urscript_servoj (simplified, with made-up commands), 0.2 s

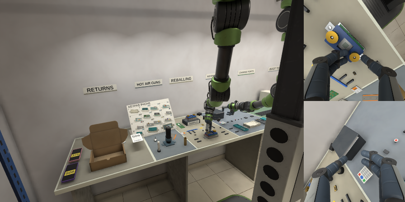R joints 22 -9 71 106 -43 24, 532 -299 893, 75 -13 -65, -55 -67 -50, 32, tips 0 -25 145, 12 24 146, -12 24 146. L joints -35 12 58 -10 -108 -15, 381 35 834, 0 0 -100, -65 76 0, 31, tips 0 24 145, 12 -23 146, -12 -24 146. Torso joints 830. Base. Camera -428 755 1411, 91 -30 -28, -32 -94 -7
right: servoj([0.3781, -0.1609, 1.2471, 1.8580, -0.7471, 0.4198])
right: rq_move(190)
right: set_thumb([0.000, -0.025, 0.145])
right: set_index([0.012, 0.024, 0.146])
right: set_middle([-0.012, 0.024, 0.146])
left: servoj([-0.6068, 0.2061, 1.0067, -0.1789, -1.8919, -0.2588])
left: rq_move(193)
left: set_thumb([0.000, 0.024, 0.145])
left: set_index([0.012, -0.023, 0.146])
left: set_middle([-0.012, -0.024, 0.146])
set_torso([0.830])
set_base([0.000, 0.000, 0.0000])

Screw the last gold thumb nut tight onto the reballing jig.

right: set_thumb([0.000, -0.025, 0.146])
left: servoj([-0.6069, 0.2082, 1.0015, -0.1782, -1.8898, -0.2559])
left: rq_move(208)
left: set_thumb([0.000, 0.020, 0.145])
left: set_index([0.012, -0.019, 0.146])
left: set_middle([-0.012, -0.019, 0.146])
set_base([0.000, 0.000, -0.0001])
